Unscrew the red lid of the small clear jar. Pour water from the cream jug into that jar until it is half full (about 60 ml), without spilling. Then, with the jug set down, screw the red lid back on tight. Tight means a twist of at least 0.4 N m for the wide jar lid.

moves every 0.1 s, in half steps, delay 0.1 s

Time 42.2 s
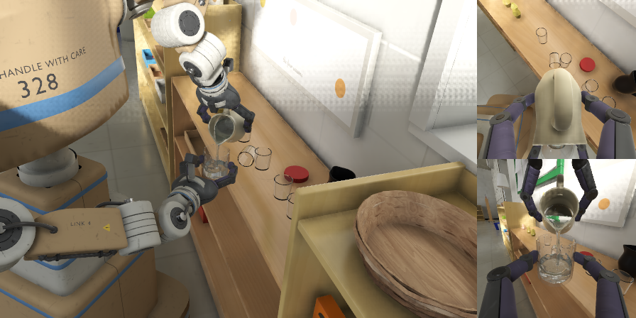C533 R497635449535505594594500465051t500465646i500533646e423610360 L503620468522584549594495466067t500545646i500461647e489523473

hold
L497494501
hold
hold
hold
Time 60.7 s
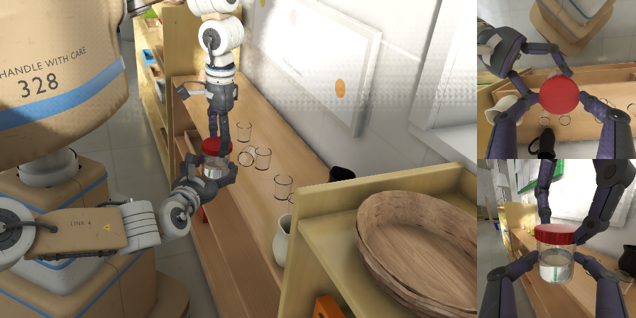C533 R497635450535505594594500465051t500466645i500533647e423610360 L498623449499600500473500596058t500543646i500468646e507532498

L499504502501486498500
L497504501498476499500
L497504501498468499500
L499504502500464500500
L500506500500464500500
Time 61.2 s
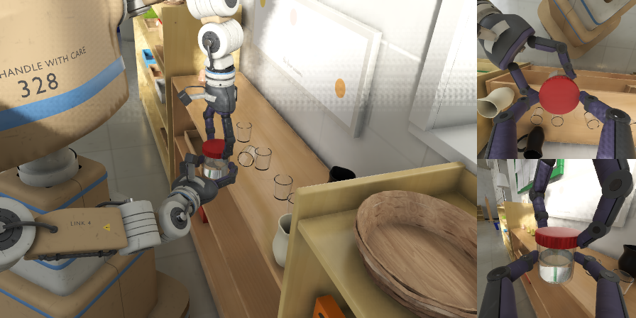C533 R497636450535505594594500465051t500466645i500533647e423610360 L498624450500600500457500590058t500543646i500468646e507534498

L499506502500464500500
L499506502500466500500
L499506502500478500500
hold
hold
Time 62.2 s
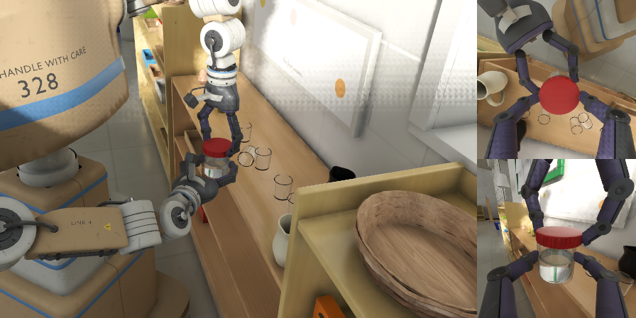C533 R497635450534505594594500466051t500466645i500533647e423610360 L498623450500600500434500575058t500543646i500468646e508535499

L497492498500532500500e495490497
L498496499501536498500e494490494
L498498499501536498500
L496498500500536500500
L496498500500534500500
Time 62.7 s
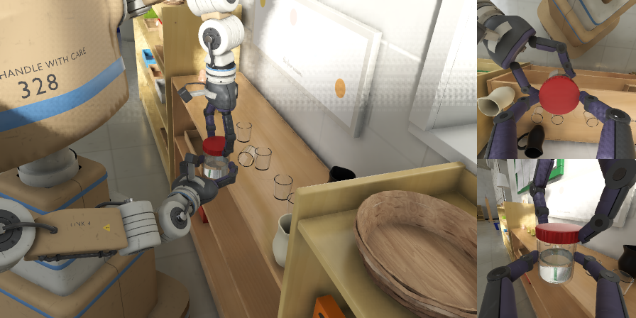C533 R497635450535505594594500465051t500466645i500533647e423610360 L498622449500600500460500592058t500543646i500468646e507533498

L497496501500520500500
hold
hold
L497498501500500500500
hold
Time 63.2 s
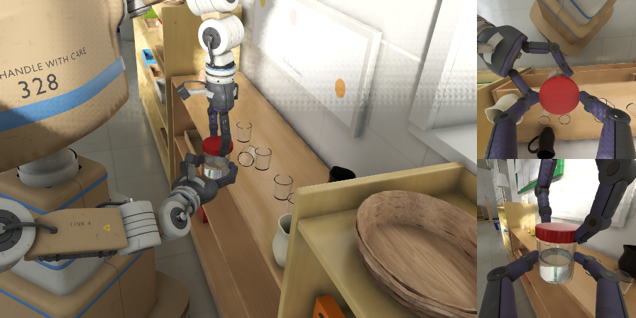C533 R497635450535505594594500465051t500466645i500533647e423610360 L498622449500600500472500596058t500543646i500468646e507532498

L497500501
L496500500
L496502500500494500500
L498504499500486500500
L500504500498476499500
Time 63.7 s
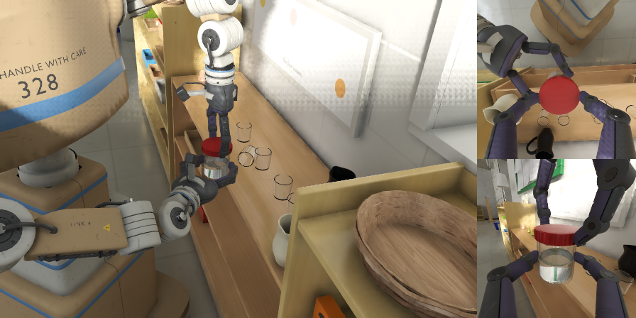C533 R497635450535505594594500465051t500466645i500533647e423610360 L498623449500600500469500595058t500543646i500468646e507533498

L499504502498468499500
L499506502500464500500
L499506502500462500500
L499508502500462500500e502508497
L499508502500466500500e502508497
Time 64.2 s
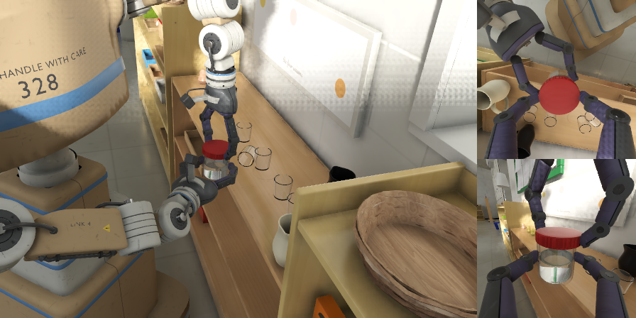C533 R497636449535505594594500465051t500466645i500533647e423610360 L498625450500600500444500583058t500543646i500468646e508536498

L497506501500480500500e502506497
hold
L496504500498498499500
hold
L498504499
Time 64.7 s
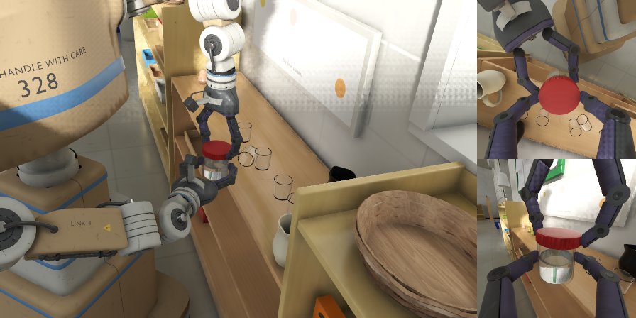C533 R496636449534505594594500466051t500466645i500533647e423610360 L498626450499600500431499573058t500542646i500468646e508536498

L498502499
L498496499t500473494i500538486
L497490498
L496486500499504497500
L496486500498512499500
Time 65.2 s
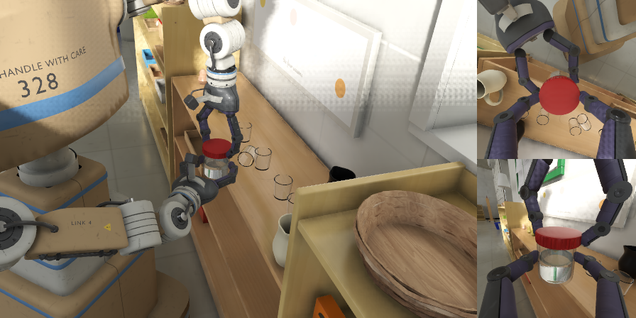C533 R497635450534505594594500466051t500466645i500533647e423610360 L498624450500600500432500573058t500543646i500468646e508535499

L497490498500524500500
L498494499500532500500
L498496499500536500500
L496496500500536500500
L496498500500536500500
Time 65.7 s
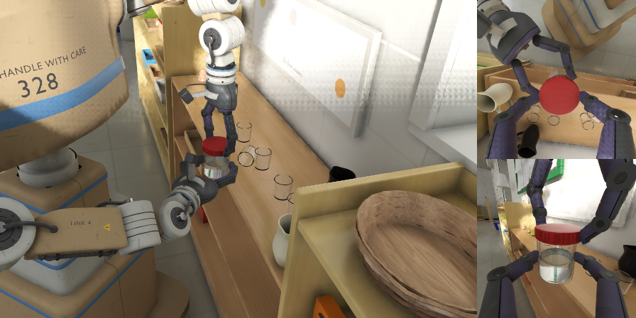C533 R497635450535505594594500465051t500466645i500533647e423610360 L498623449500600500453500588058t500543646i500468646e507534499

L496498500498534499500
L497498501498522499500
hold
hold
hold
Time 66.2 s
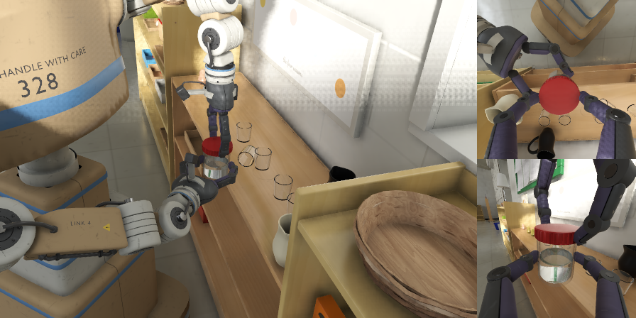C533 R497635450535505594594500465051t500466645i500533647e423610360 L498623449500600499472501596058t500543646i500468646e507533499

hold
L497500501
L497502501501494498500
L498502499501486498500
L500504500500476500500e499502494
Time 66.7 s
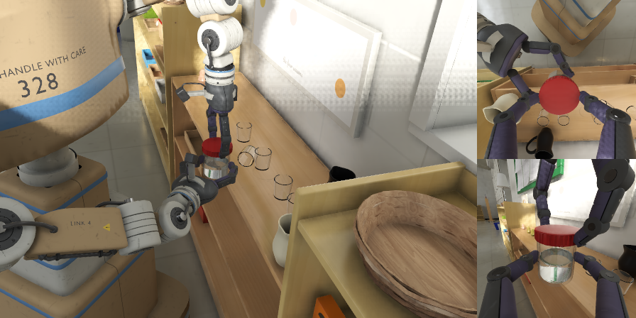C533 R497635450535505594594500465051t500466645i500533647e423610360 L498623449500600500468500595058t500543646i500468646e507534498

L499504502500466500500
L499504502500462500500
L499506502500464500500
L499506502500464500500
L499506502500466500500
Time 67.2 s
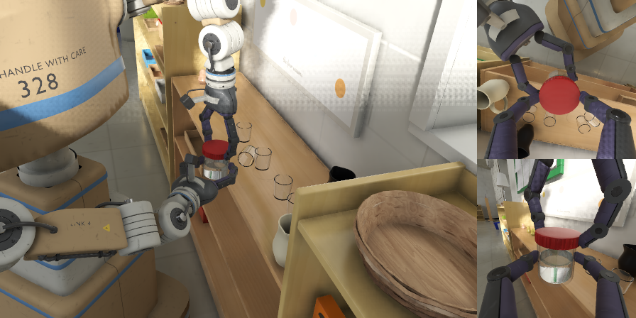C533 R497636449535505594594500465051t500466645i500533647e423610360 L498625450500600500441500580058t500543645i500468646e508535498

L498506499498478499500
hold
hold
L498498499500522500500
L497498498500548500500
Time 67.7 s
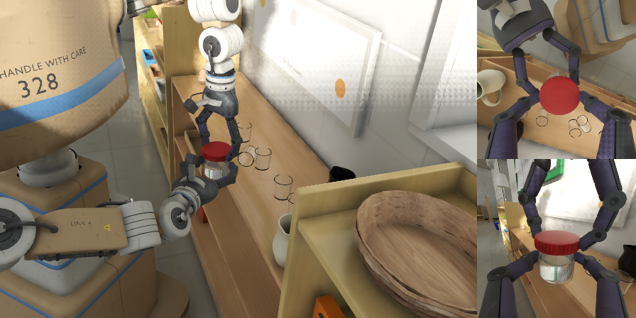C533 R497636449534505594594500465051t500466645i500534647e423610360 L498626450500600500432500573058t500543645i500468646e508536498

L495498497500576500500
L494496499498594499500e493486496
L494496499498604499500
L494498499500604500500
L494498499500604500500
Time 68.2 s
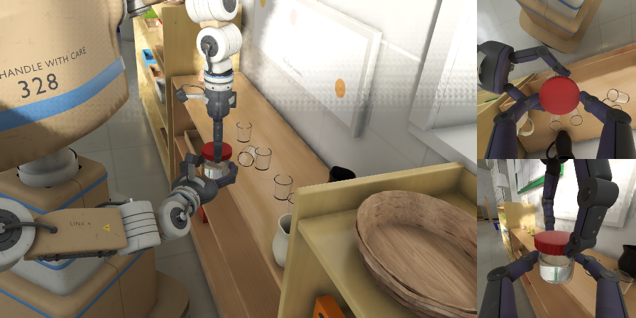C533 R497635449535505594594500465051t500466645i500534647e423610360 L497626450500600500496500600058t500543645i500468646e507534498

L493498500500608500500e493486496
L492498502500608500500
L493496503500606500500
L495496504500604500500e494488499
L497498505500604500500
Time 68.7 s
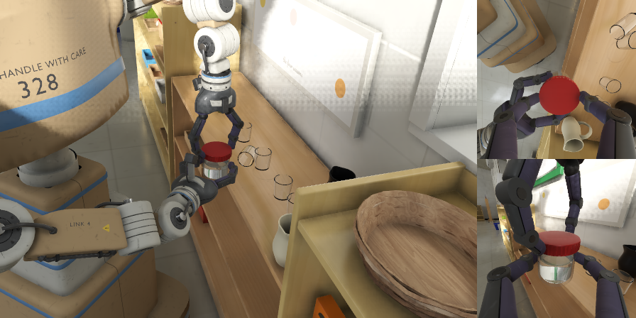C533 R497635449535505594594500465051t500466645i500534647e423610360 L496626450500600500582500557058t500543645i500468646e506531497

L497498505500606500500
L497496505500606500500e494488499
L497496505500606500500
L500498504500608500500
L500498504500608500500e494488499
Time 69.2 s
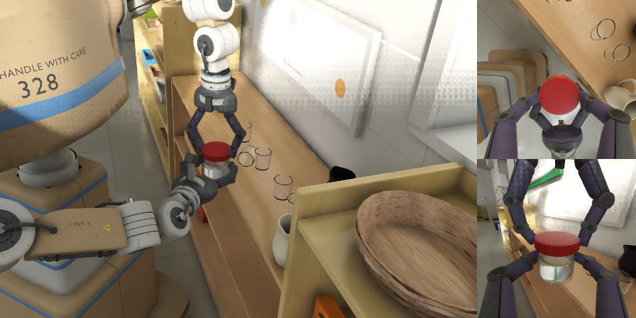C533 R497635450535505594594500465051t500466645i500533647e423610360 L496626451500600500588500452058t500543645i500468646e504527497

L502498504500604500500
L502498504500604500500
L503496502498606499500
L503496502498606499500e490488496
L502498501500606500500
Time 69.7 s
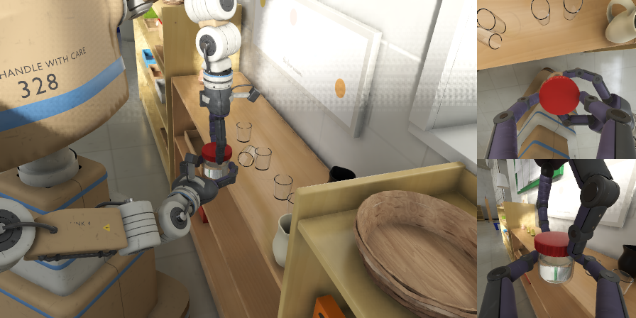C533 R497635450535505594594500465051t500466645i500534647e423610360 L497627452500600500508500400058t500543645i500468646e503525497

L503498499500606500500e502504497
L504496498500604500500
L503498499500588500500
L501498498500566500500
L498496499500540500500
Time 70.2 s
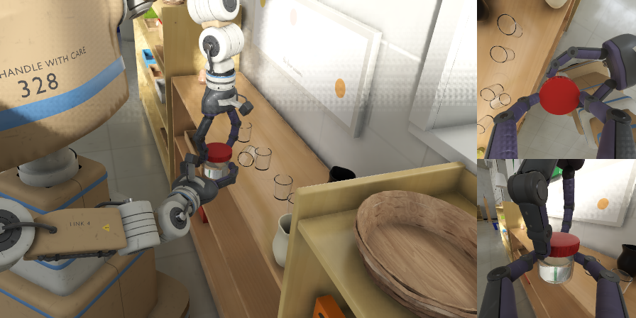C533 R497636449536505593593500464051t500465646i500533646e423610360 L498627452500600500431500427058t500543645i500468646e502523496

Lt500472494i500539485
Rt500527492i500463487 L500498500499506497500
L500498500
L497496501500504500500
hold
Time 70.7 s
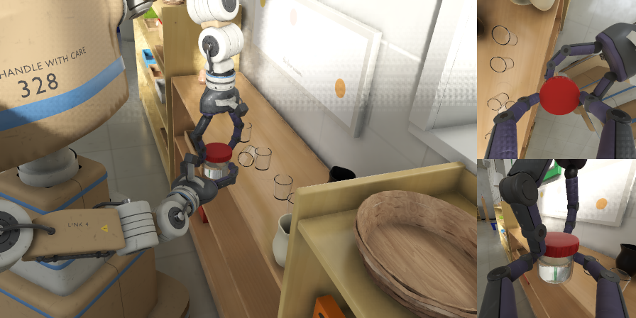C533 R497636449537505593593500463051t500464646i500532646e422611360 L498627452500600500420500439058t500543645i500468646e501523496

hold
Rt500521495i500471492
Rt500507499i500490499
Rt500499500i500501500
Rt500497500i500503500
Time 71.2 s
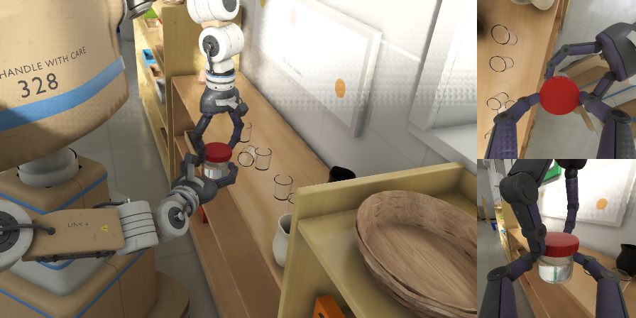C533 R497635449537505593593500463053t500463646i500533646e422611360 L498627452500600500420500439058t500543645i500468646e501523496

Rt500495499i500504500
Rt500487499i500513500
Rt500490500i500515501
Rt500495500i500510500
Ri500502500
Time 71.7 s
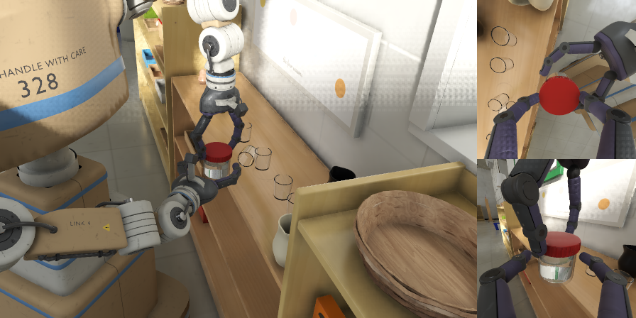C533 R497635450535505594594500465080t500451646i500547647e423610360 L498627452500600500419500441058t500543645i500468646e501523496

hold
hold
R495496492
R492496483
R487496471
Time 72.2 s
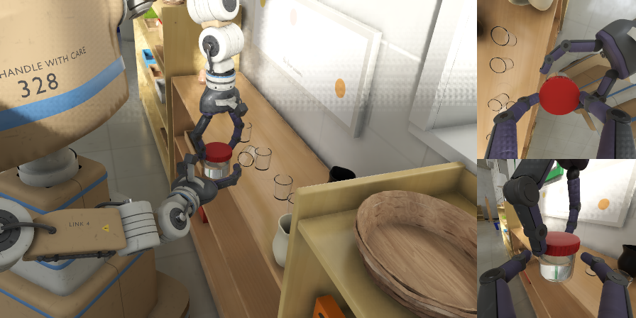C533 R496635449535505594594500465079t500452646i500547646e423610360 L498627452500600500419500441058t500543645i500468646e501523496

R483496459 L500498500
R479494450e480490460 L502498504500494500500
R476494443e478488456 L506498509500486500500
R477494441e476488459 L513498513500478500500e513516517
R477494441 L520498517500468500500e519524523
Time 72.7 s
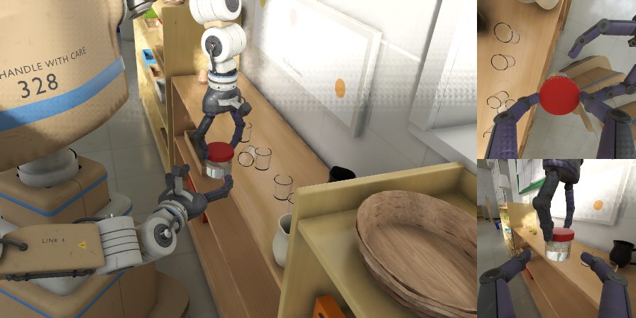C533 R491635435535505594594500465079t500452646i500547646e417608350 L499627453500600500424500435058t500543645i500468646e502523497

R479494447 L528500524501456498500e518522528
R482496456 L533500527501448498500e514516530
R487496468 L536502529500444500500e512514531
R490496482 L537502532500442500500
R495496492 L537500532499440497500e515526537
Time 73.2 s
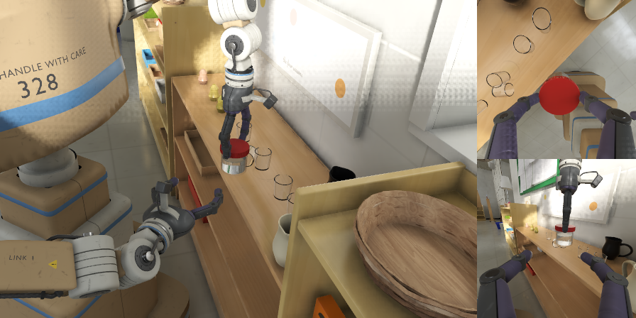C533 R487634423535505594594500465079t500452646i500547646e410606341 L508628460499600500461500408058t500543645i500468646e506528505

L537498535501440498500
L539498536500440500500
L537498532500440500500
R497498501 L535498531501440498500
L537500532501440498500
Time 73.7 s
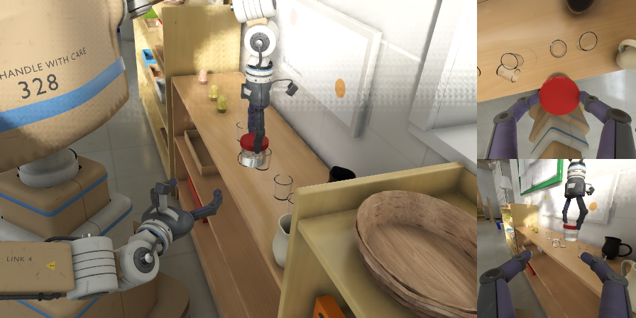C533 R487634423535505594594500465079t500452646i500547646e410606341 L518629468500600500512500401058t500543645i500468646e509533515

L537502532500442500500
L537504532500440500500
L538506530501440498500
L538508530501440498500
L536510529501440498500
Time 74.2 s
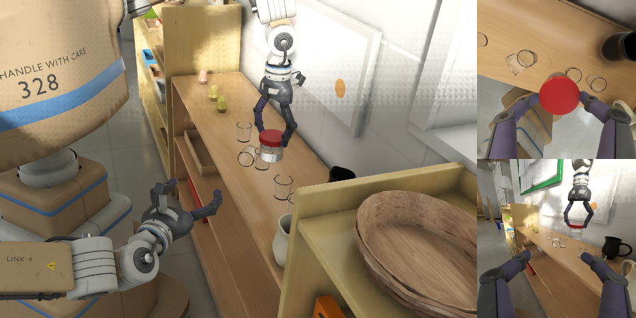C533 R487634423535505594594500465079t500452646i500547646e410606341 L530631477500600500568500427058t500543645i500468646e510538522

L535510526501440498500
L534514525501440498500e504514500
L535518524499440497500
L534524521498442499500
L531528519500442500500
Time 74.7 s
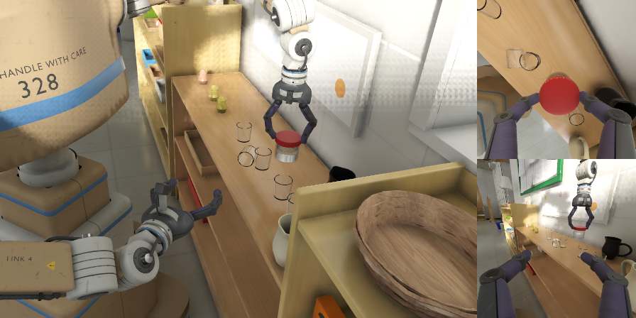C533 R487634423535505594594500465079t500452646i500547646e410606341 L541636484500600500597500476058t500543645i500468646e511543524

L531530519501440498500
L530530516501440498500
L528530515501444498500
L525528513501450498500
L520526510498460499500
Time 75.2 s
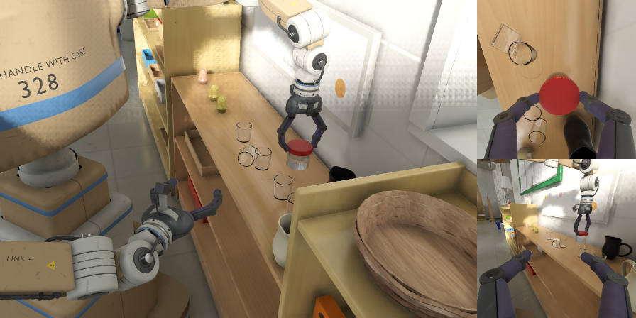C533 R487634423535505594594500465079t500452646i500547646e410606341 L550645489500600501595500531058t500543645i500468646e513551522

L514524508498468499500
L507518504501480498500
L503516502501490498500
L500512500
L497508501
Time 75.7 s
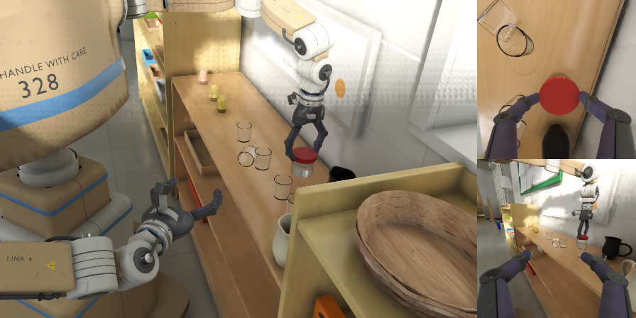C533 R487634423535505594594500465079t500452646i500547646e410606341 L553652490500600500586500551058t500543645i500468646e514557520

L497504501
L497502501
L497498501500498500500
hold
hold
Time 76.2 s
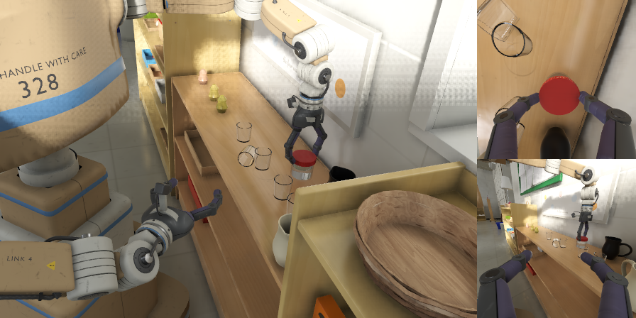C533 R487634423535505594594500465079t500452646i500547646e410606341 L553654491500600500586500551058t500543645i500468646e514559520

hold
hold
Lt500486498i500521495
Lt500501500i500501500
Lt500502500i500498500
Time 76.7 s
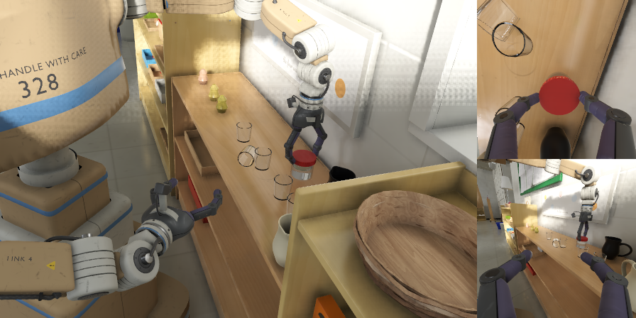C533 R487634423535505594594500465079t500452646i500547646e410606341 L553654491500600500586500551059t500543645i500468646e514559520

Lt500504500i500496500
Lt500509500i500485500
Lt500509500i500485499
Lt500503501i500489500
Lt500496501i500496500
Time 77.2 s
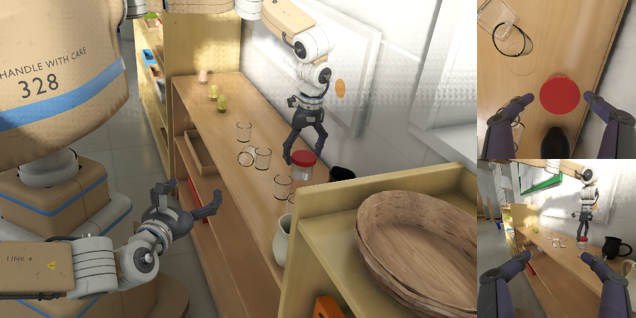C533 R487634423535505594594500465079t500452646i500547646e410606341 L553653490500600500586500551080t500552645i500455647e514559520

hold
Lt500497500i500501500
L497494498
L497486498
L493476503498504499500
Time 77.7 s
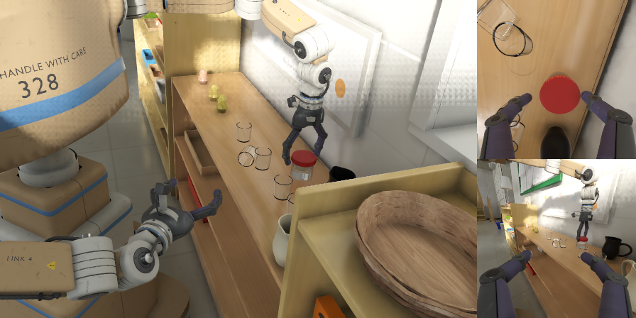C533 R487634423535505594594500465079t500452646i500547646e410606341 L553653490500600500586500551080t500549646i500452647e514559520

L488466509497508501500
L476462516492514502500
L464464525487524502500
L448472539482534503500e476478589
L437484548477542503500
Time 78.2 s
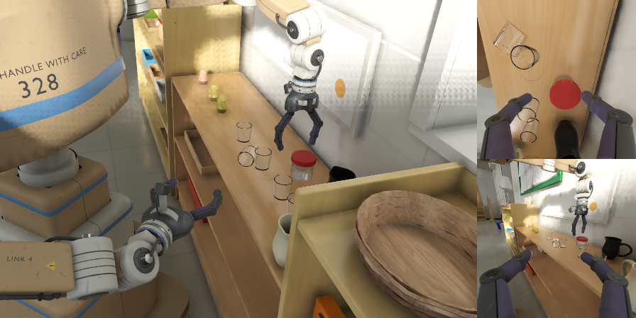C533 R487634423535505594594500465079t500452646i500547646e410606341 L549645494499600494591503541080t500549646i500452647e511553531

L430496553474548500500
L427508554472548499500
L430516553473546498500
L434522551473546495500
L443526543475540494500
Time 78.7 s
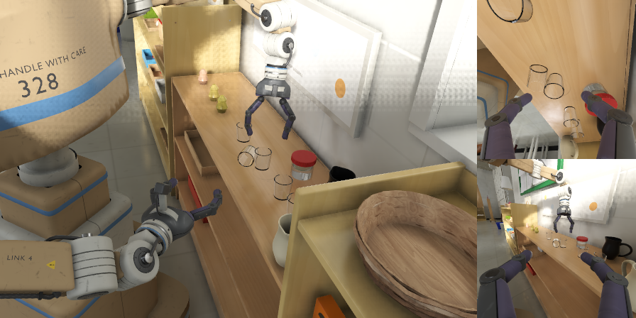C533 R487634423535505594594500465079t500452646i500547646e410605341 L530646508493596472600507497080t500549646i500452647e497556560

L454526533480530495500
L470522522488520497500
L484516511494510499500
L492508505e500510500
Le498508499
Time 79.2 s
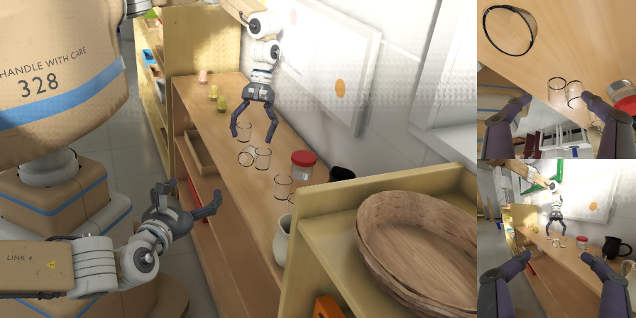C533 R487634423535505594594500465079t500452646i500547646e410605341 L520653515488591459596500472080t500549646i500452647e488561569

hold
hold
hold
hold
hold
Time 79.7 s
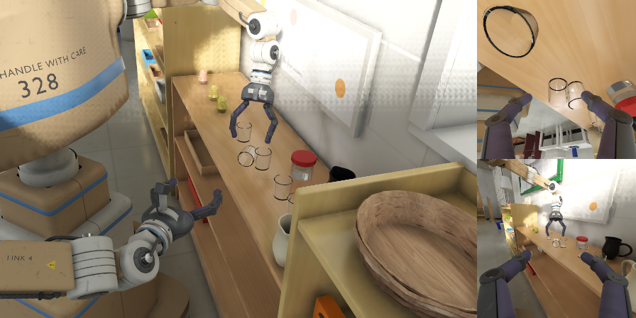C533 R487634423535505594594500465079t500452646i500547646e410606341 L520653515488591459596500472080t500549646i500452647e487562570

L499496497
hold
hold
hold
L498502499500502500500t500490500i500512500
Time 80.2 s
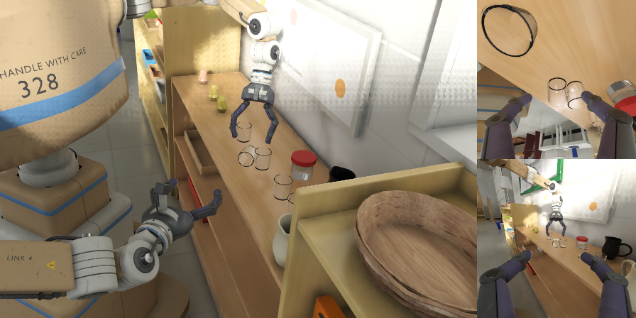C533 R487634423535505594594500465079t500452646i500547646e410606341 L520653515488591459596500472080t500549646i500452647e487562570

L498508496
L497512493500502500500t500491500i500512500
L498514492t500491500i500512500
L495516492501502498500t500489500i500512500
L495516492t500488500i500512500
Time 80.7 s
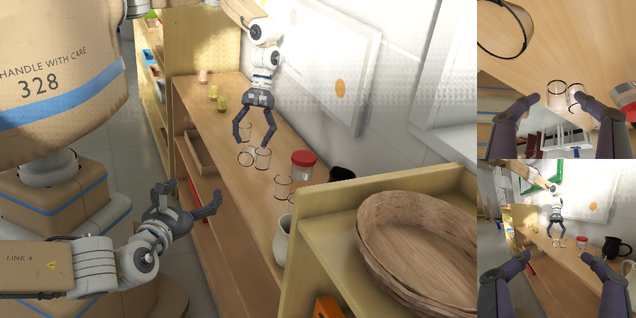C533 R487634423535505594594500465079t500452646i500547646e410606341 L520657514487591460595500470051t500535646i500468647e489563568

L495514492t500488500i500511500
L495512492t500497499i500504499
L497510493t500493498i500510497
L497510493t500495498
L497510493i500508499
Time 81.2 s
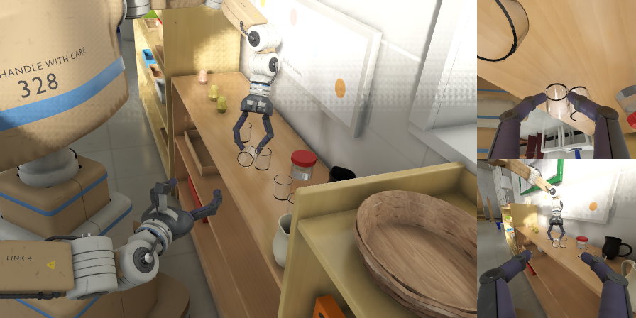C533 R487634423535505594594500465079t500452646i500547646e410606341 L519661512487591460595500470031t500525646i500477646e491564566

L497510493
L497510498500500500500
L498510499
L497510501
hold
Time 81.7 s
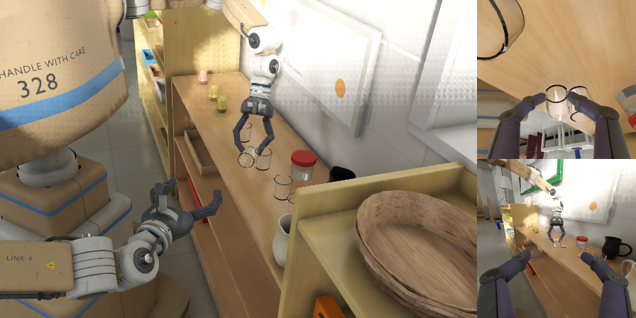C533 R487634423535505594594500465079t500452646i500547646e410606341 L520662511487591459595500469033t500525645i500476646e492564565

hold
L496500500500500500500
L498494499
L496496500i500511497
L491496504500498500500t500493499i500512497
